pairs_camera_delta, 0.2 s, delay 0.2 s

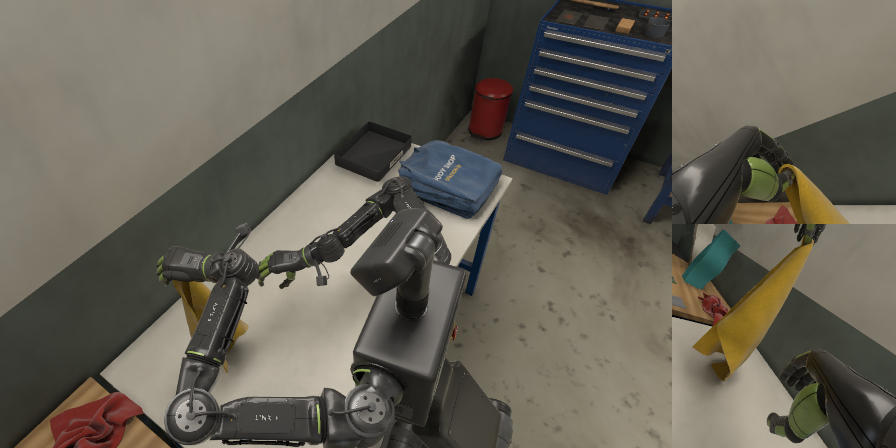R -191 178 1378, -42 64 64, -91 -25 -34, 46, tips 15 16 124, 21 77 125, 4 77 125, -13 78 122, -28 80 109. L -379 109 1096, -47 39 79, 85 44 29, 0, tips 17 -42 122, 21 -58 125, 4 -55 124, -13 -53 121, -28 -55 109. Base. Camera 1294, -6 -68 -73

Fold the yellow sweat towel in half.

R: position x=+1 y=+0 z=-1 grip=+1 thumb thumb_x=+0 thumb_y=+0 thumb_z=+0 index index_x=+0 index_y=-1 index_z=+0 middle middle_x=+0 middle_y=+0 middle_z=+0 ring ring_x=+0 ring_y=-1 ring_z=+0 little little_x=+0 little_y=+0 little_z=+0 | L: position x=+0 y=+1 z=-1 rotation rx=+0.1 ry=-0.1 rz=+0.0 grip=+1 thumb thumb_x=+0 thumb_y=-10 thumb_z=-4 index index_x=+0 index_y=+8 index_z=-3 middle middle_x=+0 middle_y=+1 middle_z=-1 ring ring_x=+0 ring_y=+0 ring_z=+0 little little_x=+0 little_y=+0 little_z=+0 | base forward=+0 left=+0 turn_left=+0.0
